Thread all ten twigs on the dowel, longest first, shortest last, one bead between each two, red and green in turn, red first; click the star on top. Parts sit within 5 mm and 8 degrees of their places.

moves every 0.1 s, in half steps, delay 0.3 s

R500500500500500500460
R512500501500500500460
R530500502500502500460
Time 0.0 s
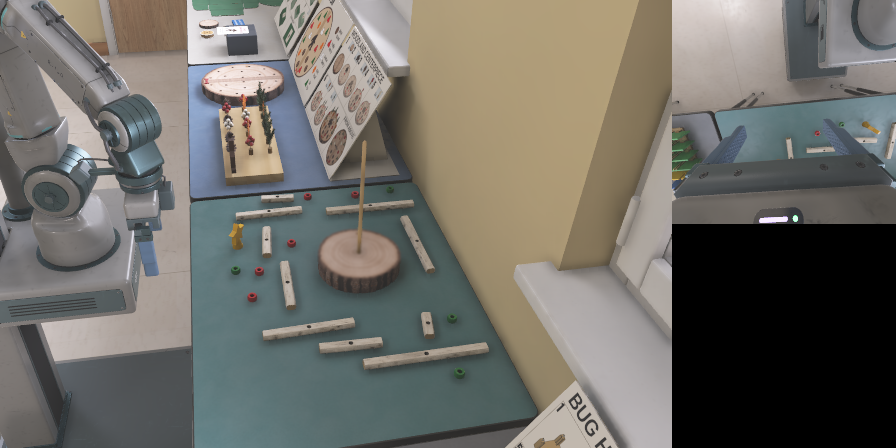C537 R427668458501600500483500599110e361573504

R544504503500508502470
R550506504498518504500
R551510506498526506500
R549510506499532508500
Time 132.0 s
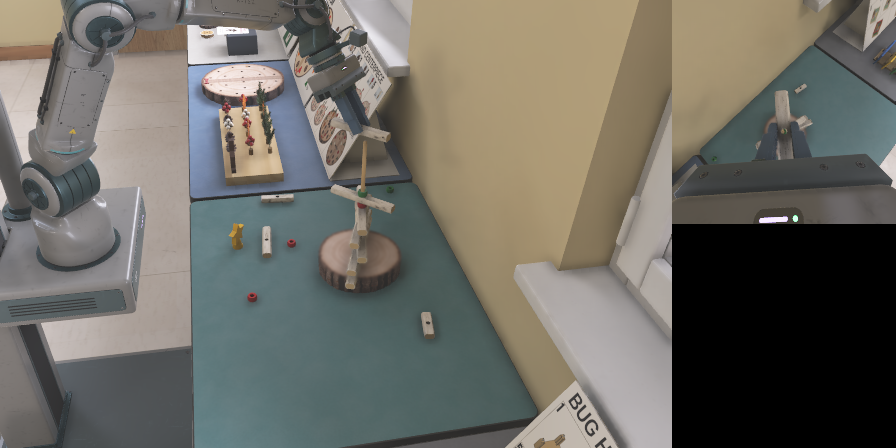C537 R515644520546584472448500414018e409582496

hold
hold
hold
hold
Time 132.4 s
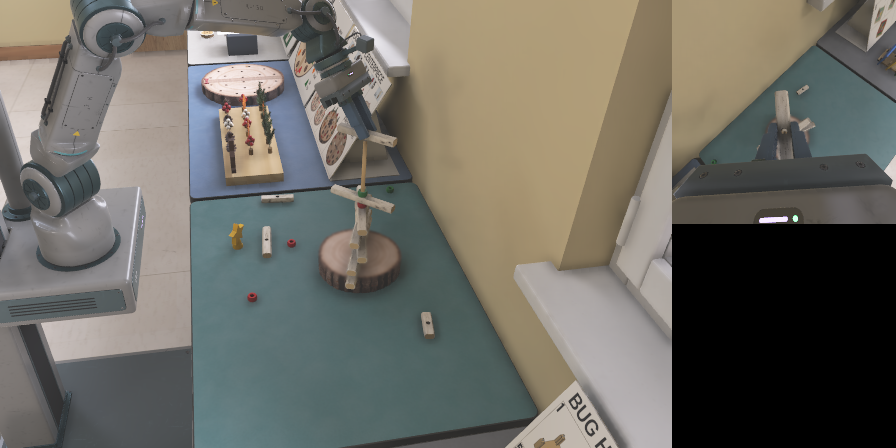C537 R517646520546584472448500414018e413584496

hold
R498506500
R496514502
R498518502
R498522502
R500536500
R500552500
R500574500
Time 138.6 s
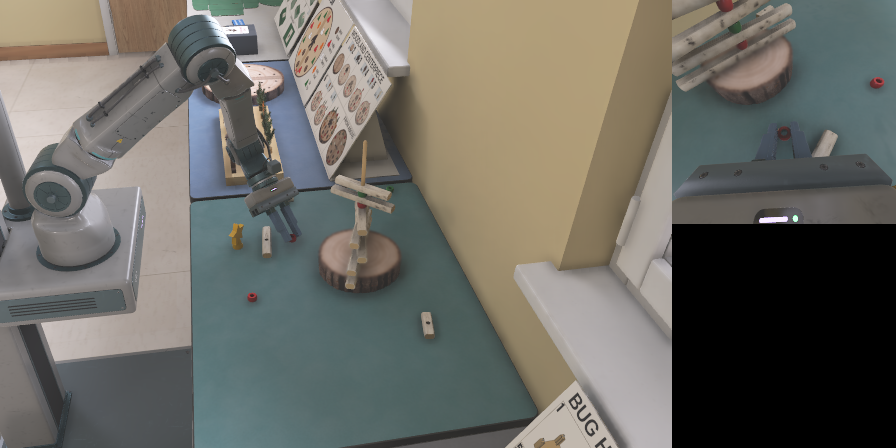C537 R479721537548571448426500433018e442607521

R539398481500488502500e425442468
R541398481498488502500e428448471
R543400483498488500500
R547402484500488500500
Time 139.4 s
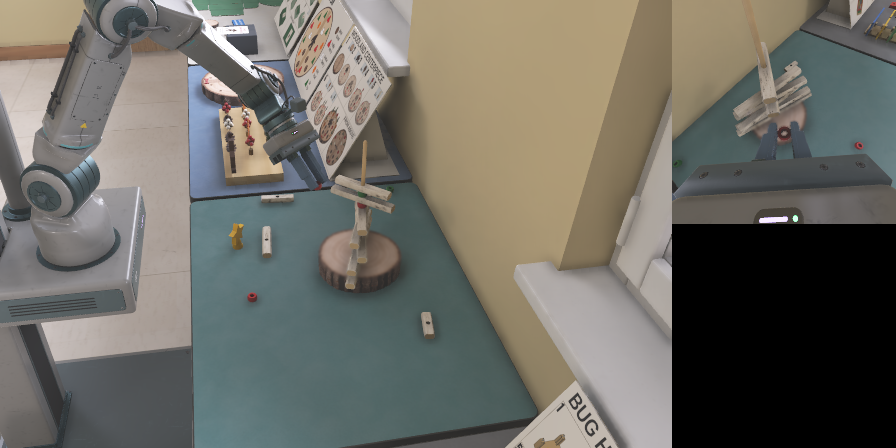C537 R495680530555571457438500421018e414584508

R552408478500488498500e479492484
R550412476498490498500
R546426474
R540444477500498500500
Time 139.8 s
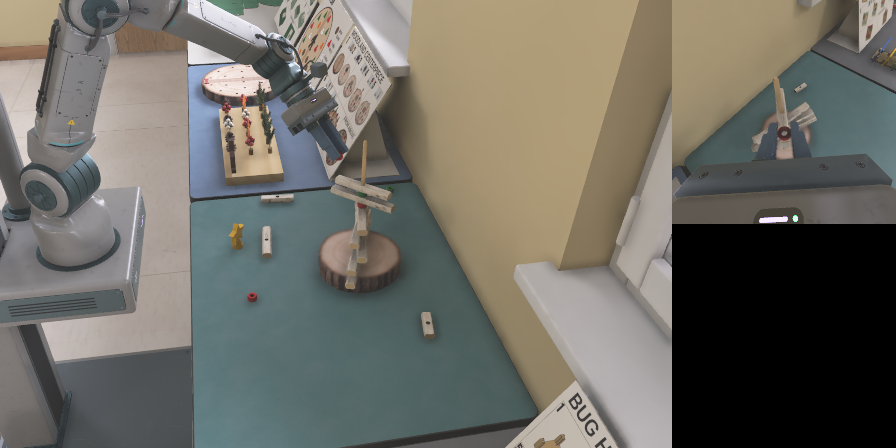C537 R506659526559571462445500416018e405579506

R531472482
R521494486
R512506493
R504506498
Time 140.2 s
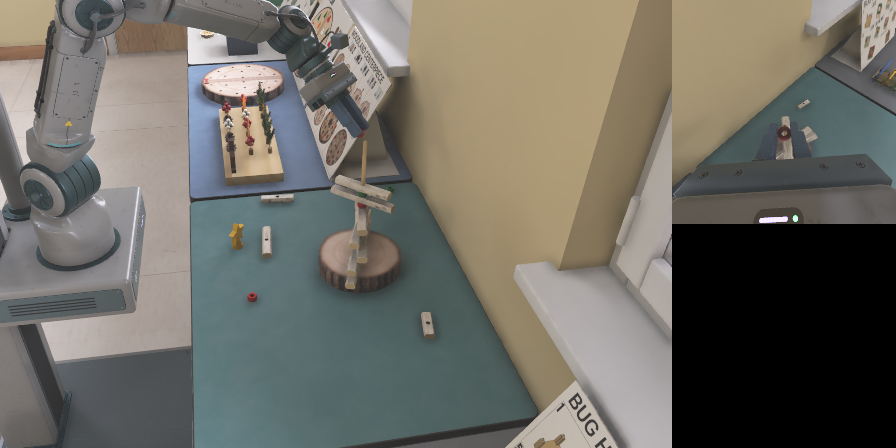C537 R515645521561571464448500414018e404579503

hold
R500502500
hold
hold
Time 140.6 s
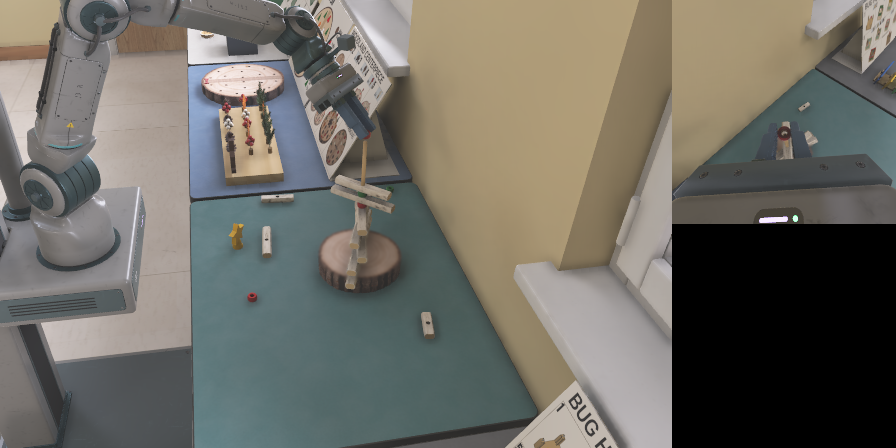C537 R517646520561571464448500414018e406580502

hold
R500506500
R500514500
R500518498
R500520498
R500530500
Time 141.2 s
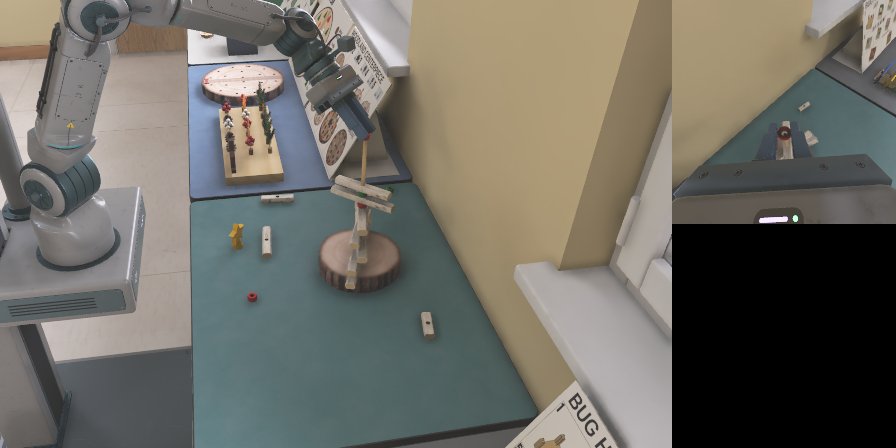C537 R517647520561571464448500414018e406580502

R500544502
R500562502
R500576500
R502574500
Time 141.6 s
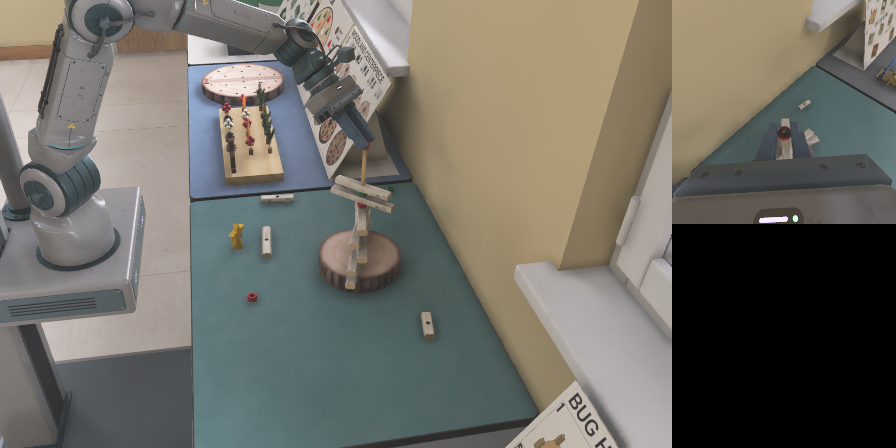C537 R517653520561571463448500414018e408581502

R500562500
R500542502e521514492
R500524500500500500514
R500510500
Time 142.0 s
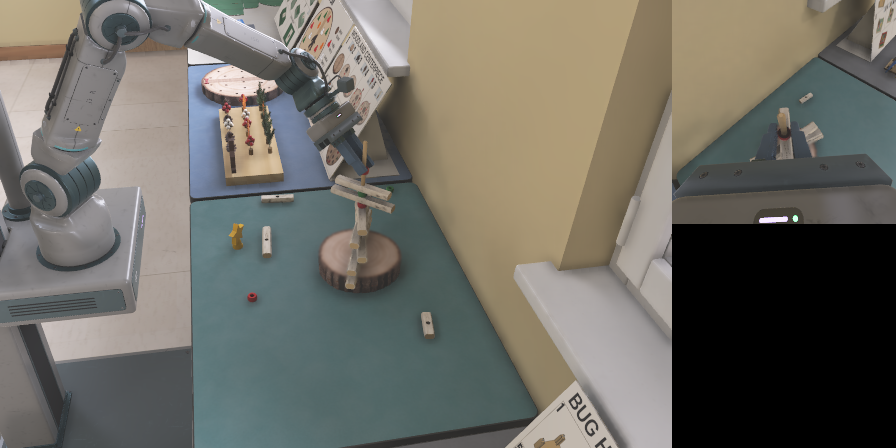C537 R517667520560571463448500415018e414584502

hold
hold
hold
hold
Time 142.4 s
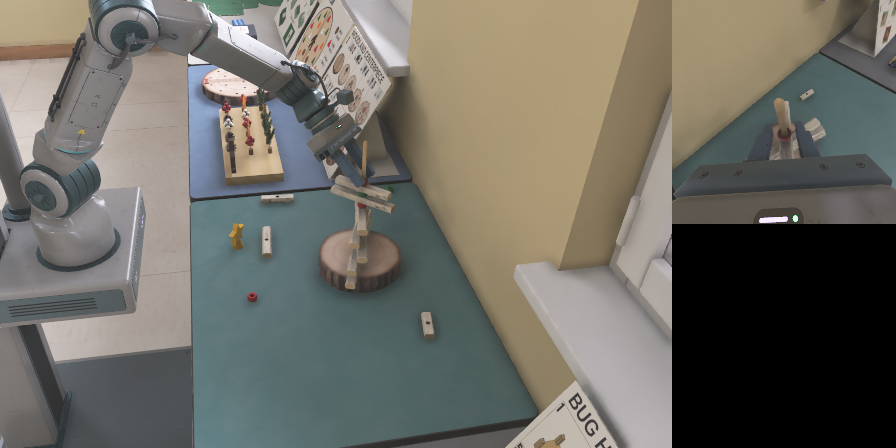C537 R517672520561571463448500415032e417586501

R485494509500500500510
R469490518500504500500
R452494530500512500500
R444504534500520500500
R435518539500528500500
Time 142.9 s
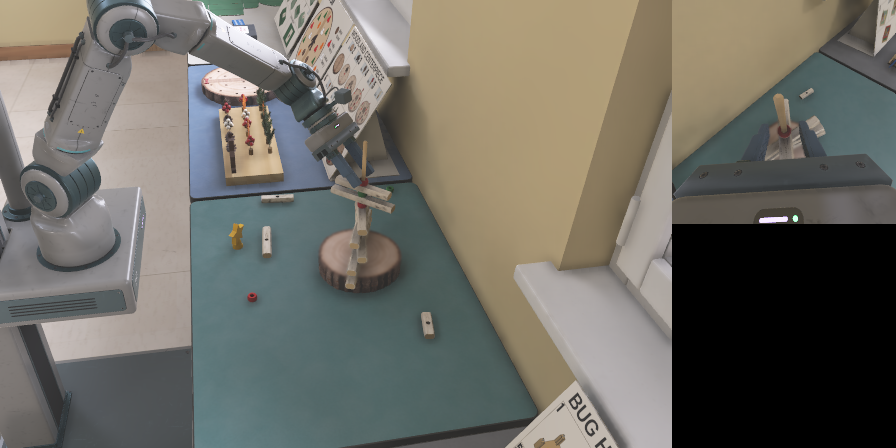C537 R515672521560571463448500415042e416585501

R425532540500536500500
R423546538500538500500
R424556534500538500500
R428564528500538500500
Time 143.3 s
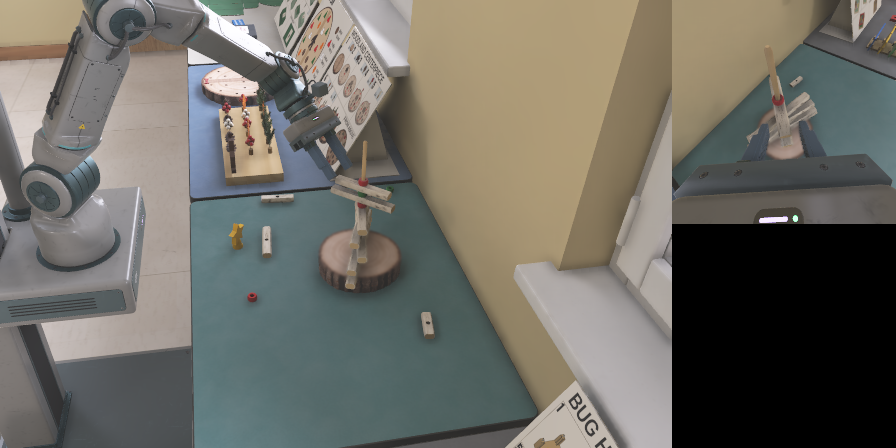C537 R502673528554571454435500424042e414584507

R432570523500538500500
R433574517500538502500e554538530
R435576513500538502500e556544528
R439580511500538500500
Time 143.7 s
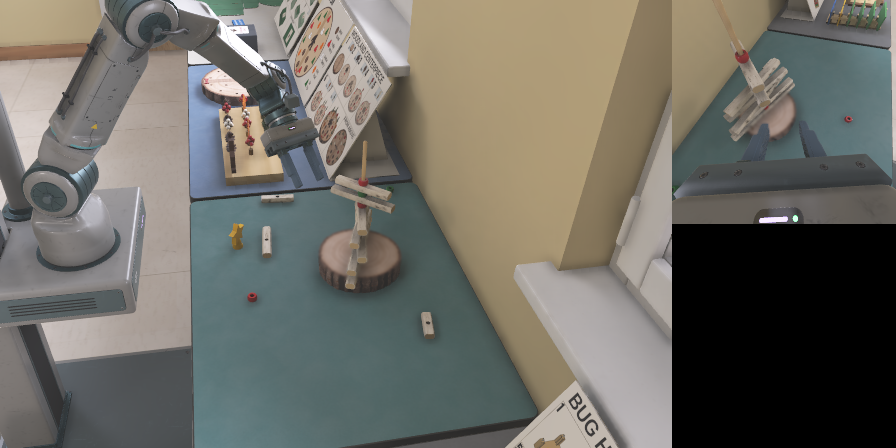C537 R487685535539570441416501445042e421588514

R440580509500538500500
R448574506502534500500
R458568503502528500500
R468560500502520502500
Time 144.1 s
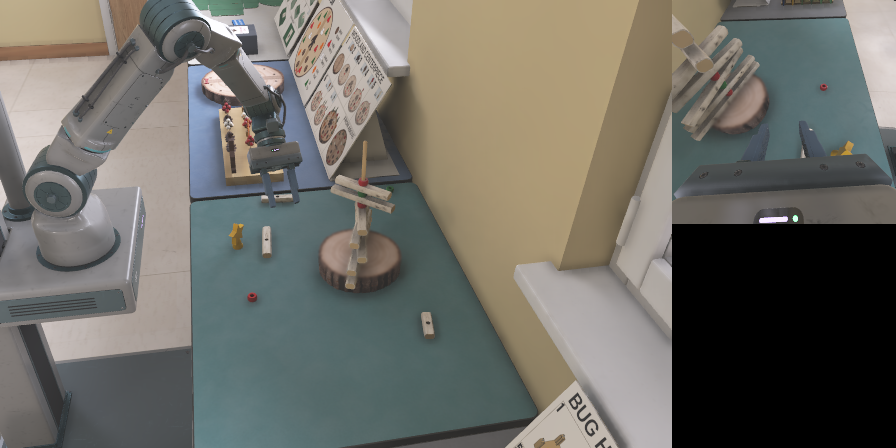C537 R473702538521570432404500470042e432596521

R480552498500512502500
R490532497500506500500
R496516498
hold
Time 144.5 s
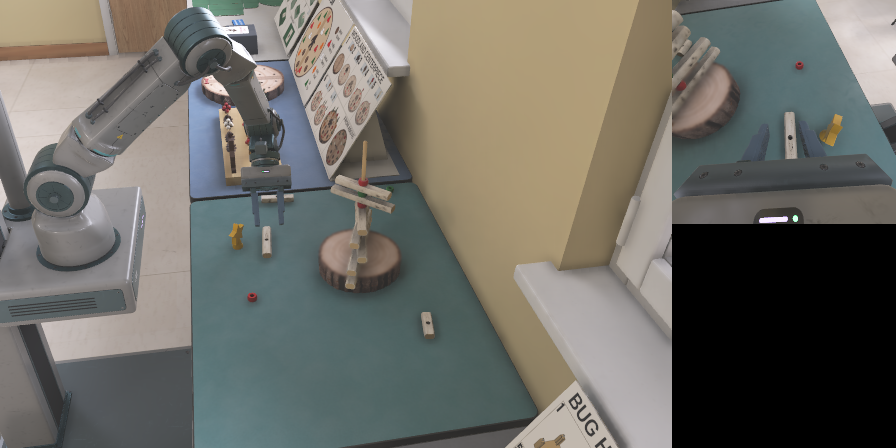C537 R465716538508571430401500489042e440605526

hold
hold
hold
hold
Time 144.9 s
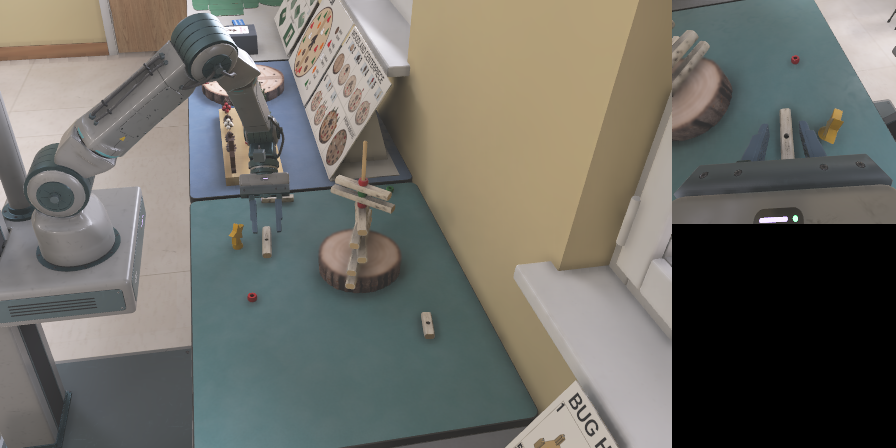C537 R464719538507571429400500490042e442608528

R498512500
R498526498500502500500e516520501
R498534498
R498532498500502500493
R498522500
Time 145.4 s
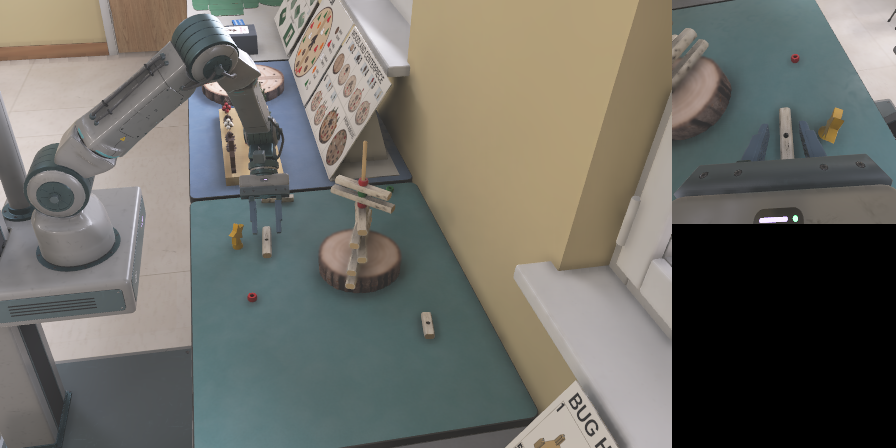C537 R463721538507571430400500490042e442608528

R500512500
hold
hold
R500500500500500500477
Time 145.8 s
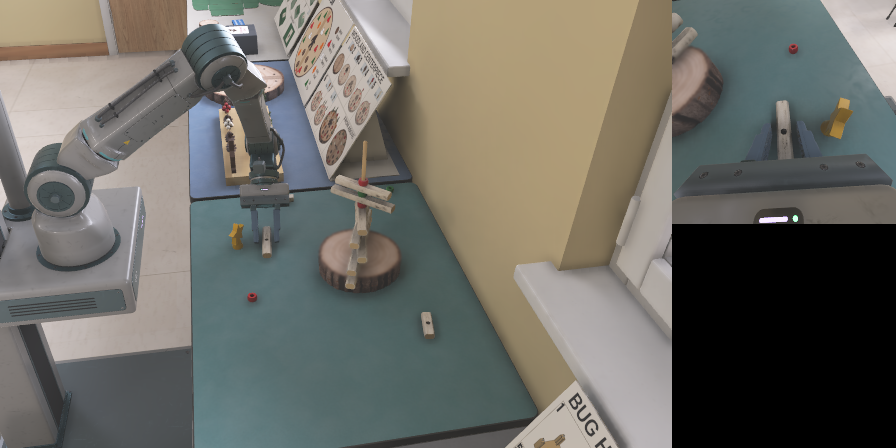C537 R463726538506570429400500492035e446613529

hold
hold
hold
R500500500500500500493
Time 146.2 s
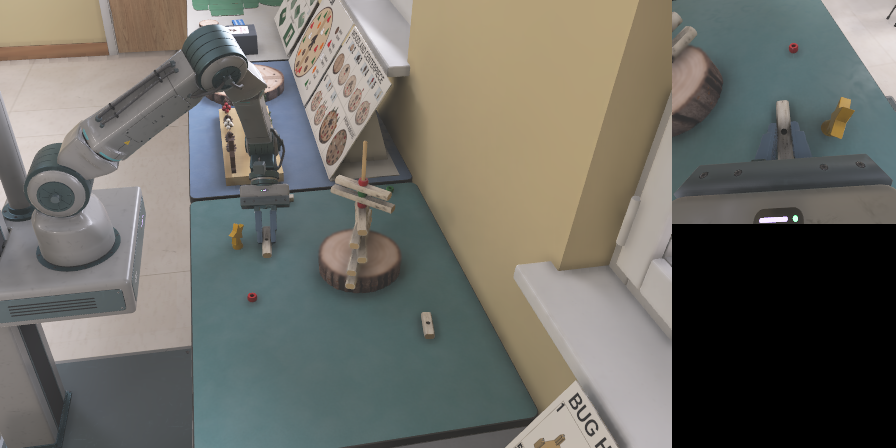C537 R463727538506570429400500492018e446614529

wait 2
R500482498
R504462498
R512436493500496500500
R519420489500490500500
R529408484500480500500e451438462
R537404479498472500500
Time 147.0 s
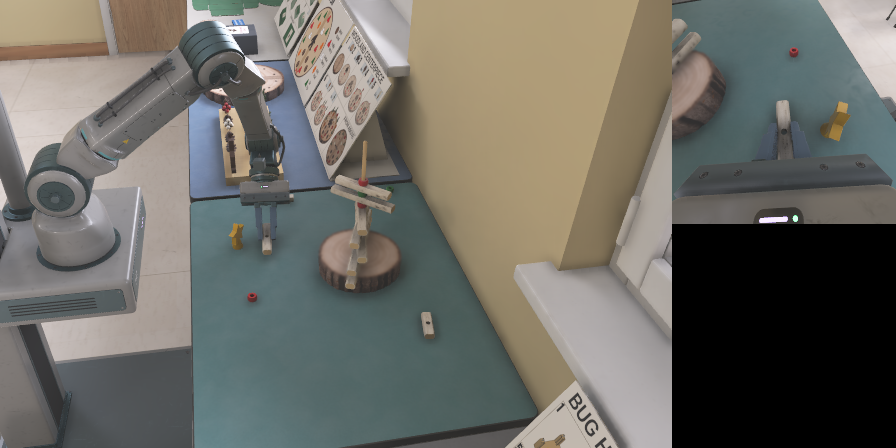C537 R463723537506571429400500492018e444611528

R544404475498468500500
R546406472498468500500
R550406470498468500500
R552408472498466500500
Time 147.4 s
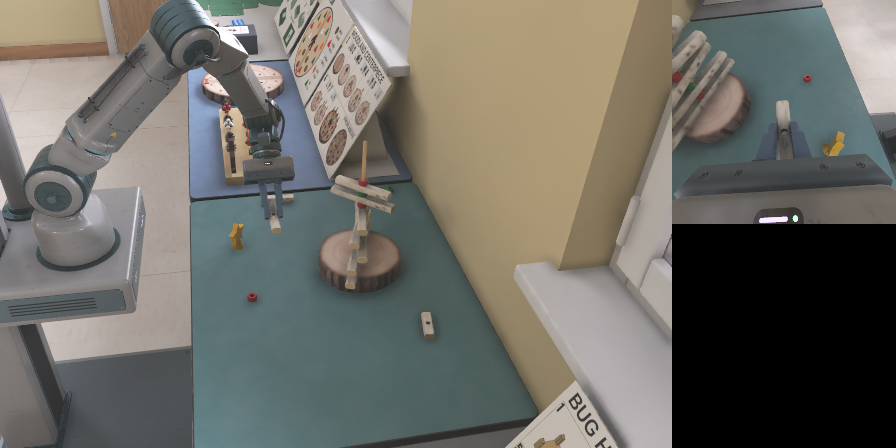C537 R469705534516571431402500478018e434598521

R554410474500466500500
R556410474500468500500
R558412476500468500500
R558412478500466500500e442476478
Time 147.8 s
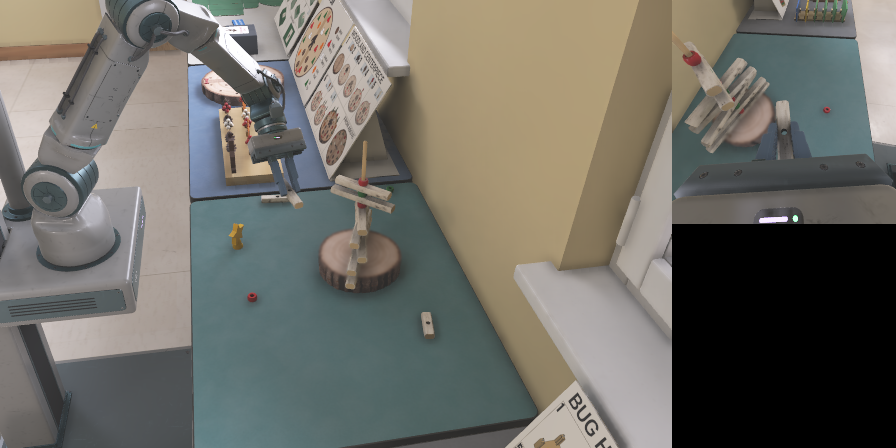C537 R480685528531570436410500455018e419586514

R561414479500466500504e450480480
R565416481500466500500
R569420487500468500500
R569424491500468500500
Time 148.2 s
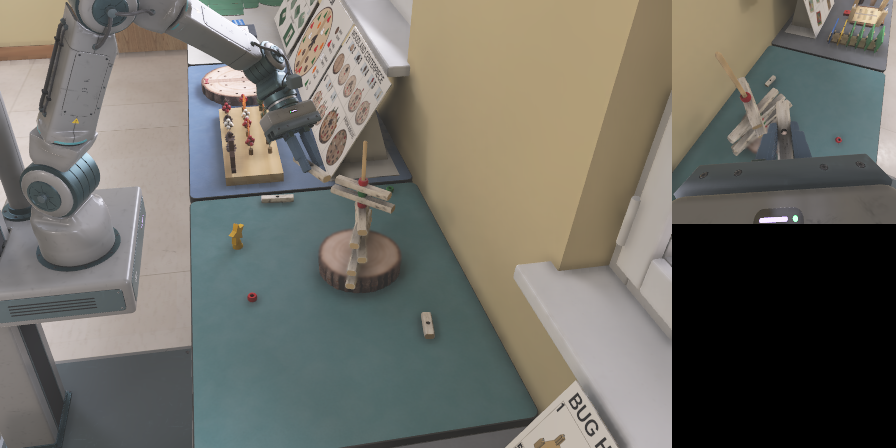C537 R492666523546571446424500435018e405580509

R566440495500474500500
R558460498500482498500
R544488499
R528508498
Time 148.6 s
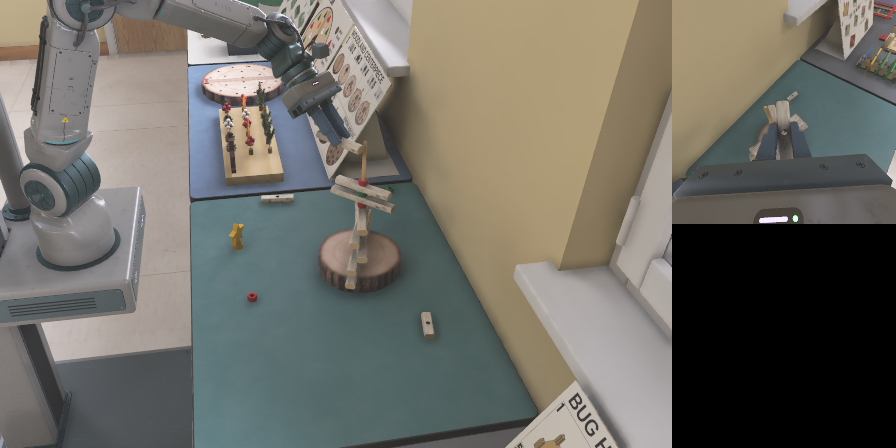C537 R506649520557571458441500419018e400578506

R514514499500500500500
R506510500
hold
hold
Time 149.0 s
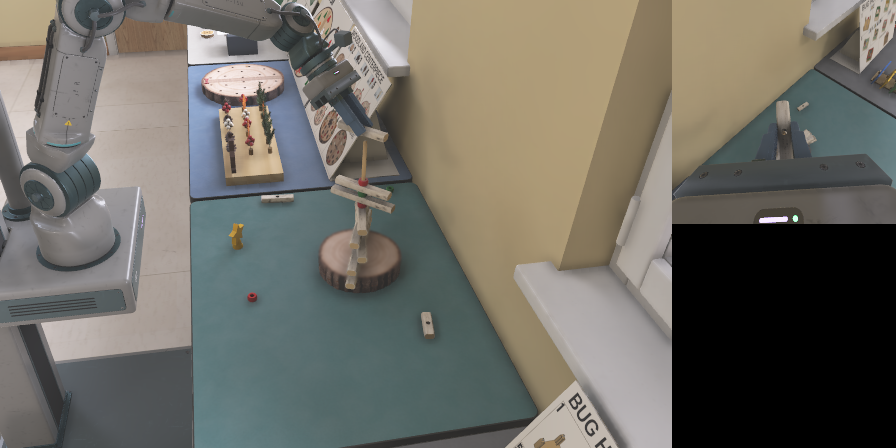C537 R516645520561571463448500415018e404579504

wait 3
R500506498
R502512498
R502516500
R500518500
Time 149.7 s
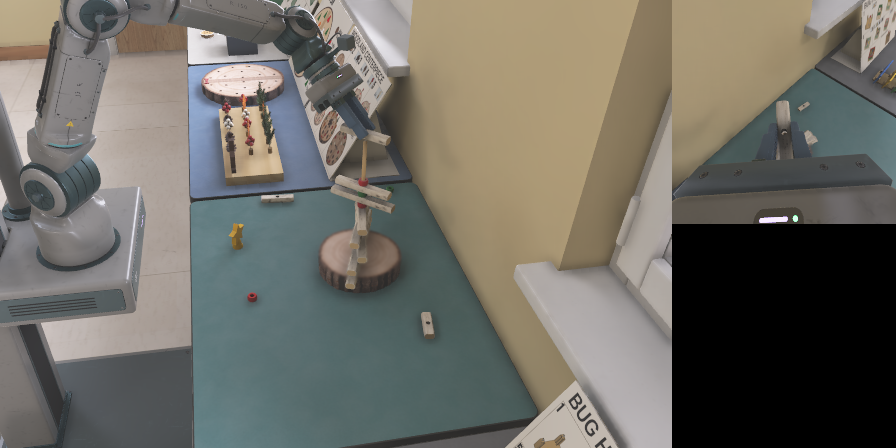C537 R517646520560571463448500415018e406580504

R500526500
R500538500
R500556500
R500566500e527514492
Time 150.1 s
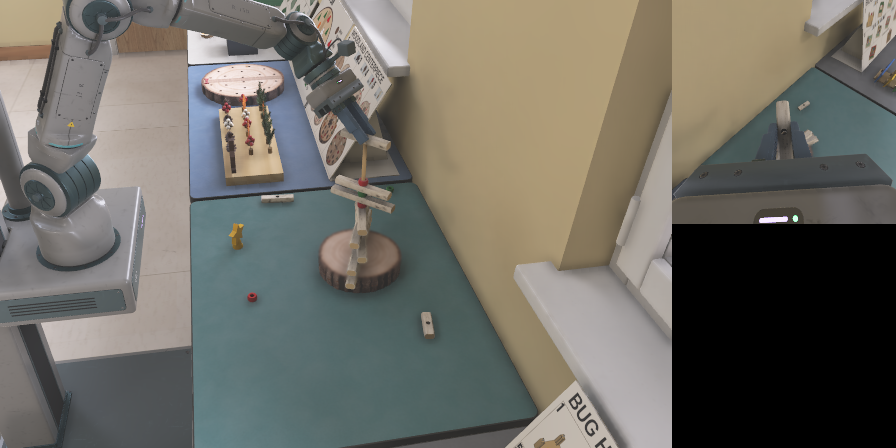C537 R517649520560571463448500415018e407580503

R500564500500498500500
R500556500
R498538502
R500524500500500500514
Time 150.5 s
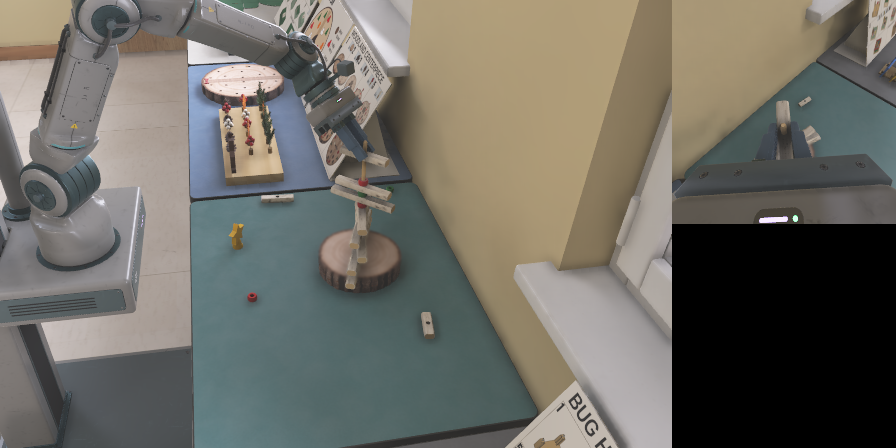C537 R517660520560571463448500415018e411582503

R500508500
R500502500
hold
hold
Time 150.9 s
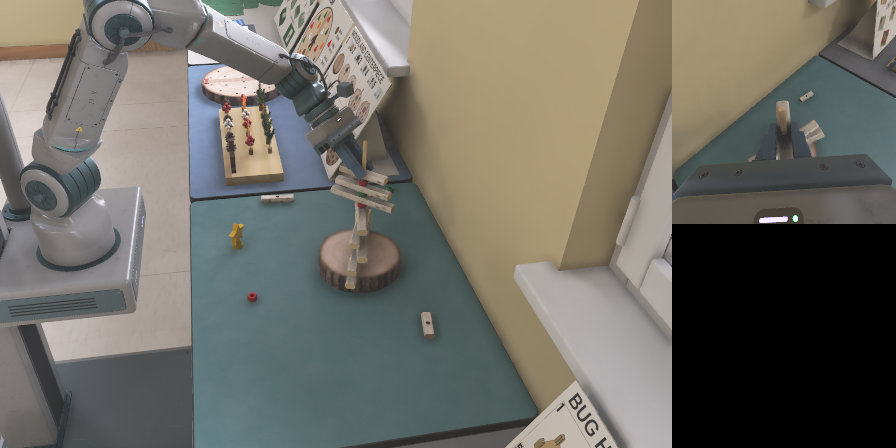C537 R517669520561571463448500414023e415584502

hold
R491490509500500500510
R480480522500498500500
R477472542502490502500
R484472557502484504500
R500484574502476504500
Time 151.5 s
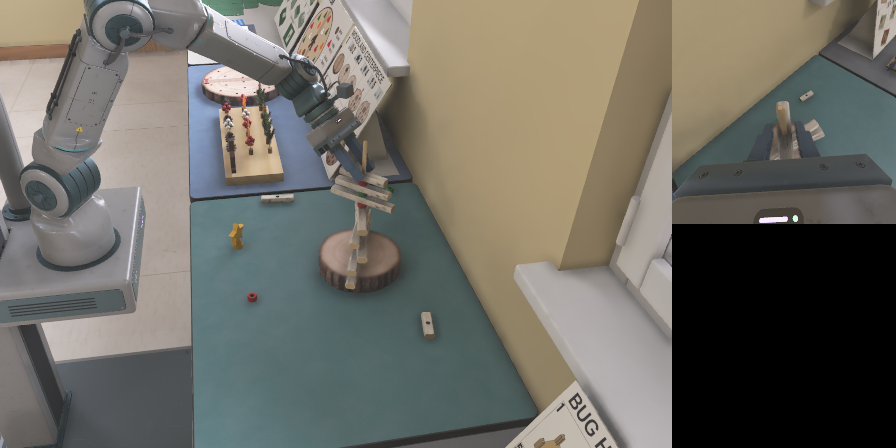C537 R517668520560571463448500414037e414584503

R515500587502470506500
R525522592502468506500e546524499
R531536592502466506500
R535548590503464508500
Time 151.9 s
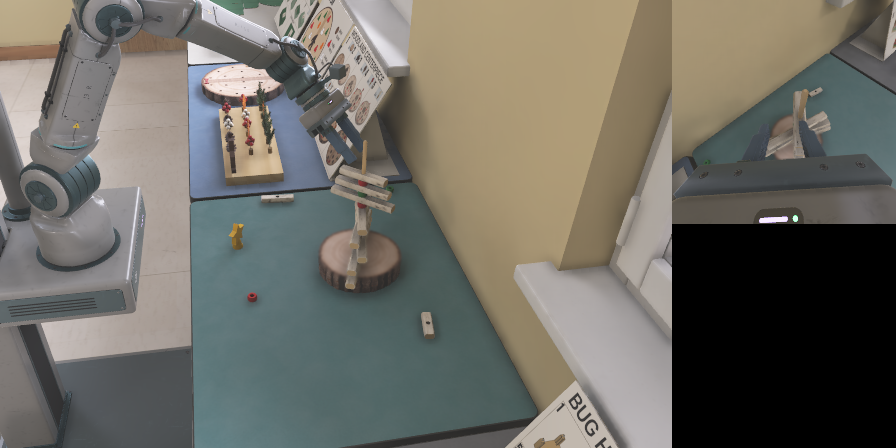C537 R513663532563572471458500409042e411582505

R535556586501464508500
R534562582500464506500
R534566580500464506500
R534568578501464508500
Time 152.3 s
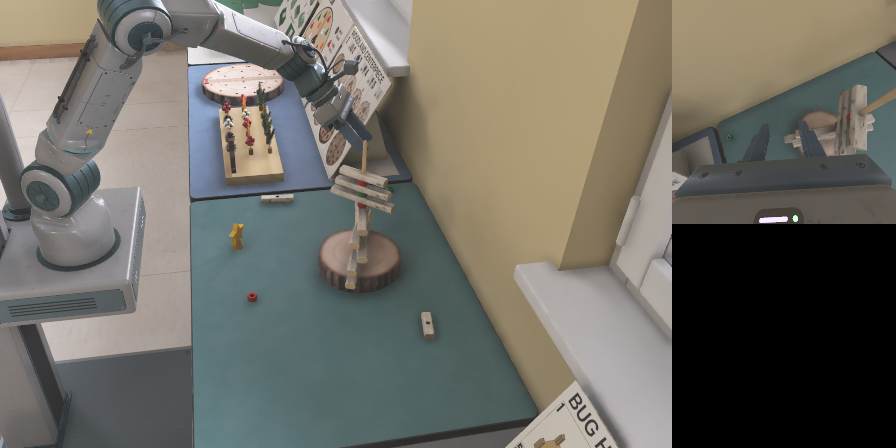C537 R519670551564576488482500402042e422588505

R532570576501466508500
R532572572500466506500e565572507
R529574570500464506500e565580507
R529576566498464506500e561584511
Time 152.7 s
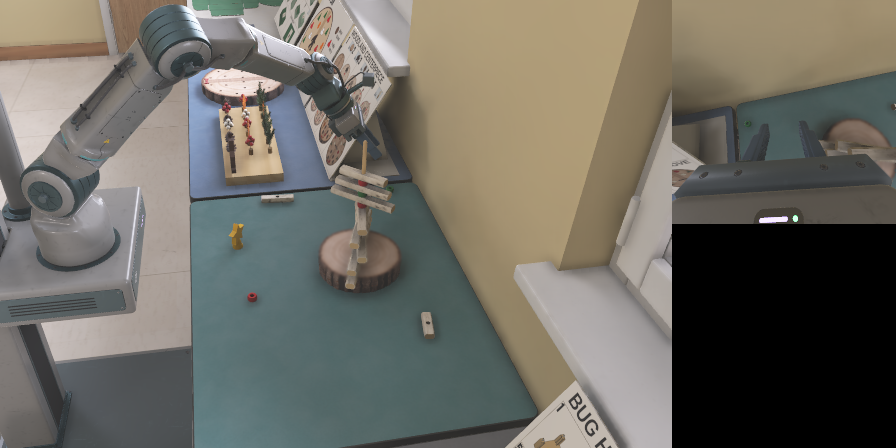C537 R526684569561579504508499400042e436600507

R529578564498466506500
R527578560498474504500
R524578548500484502500
R517566533500492500500
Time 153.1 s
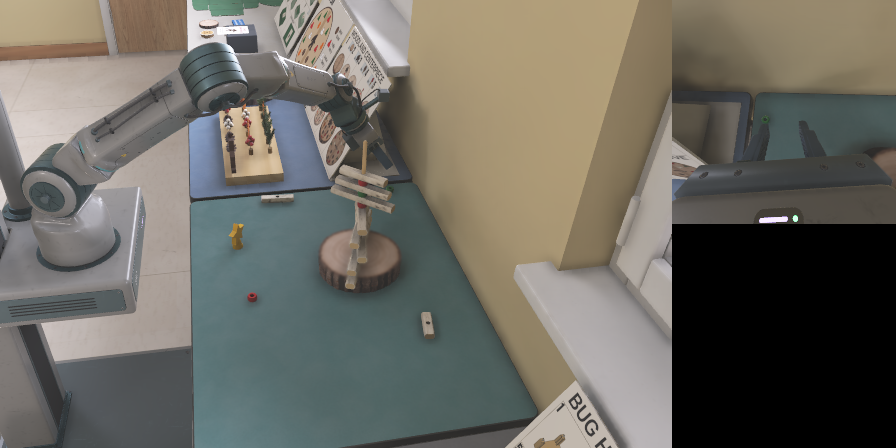C537 R533699583554582518533500405042e450616510

R513552519500498500500
R509530509
R504514504
hold
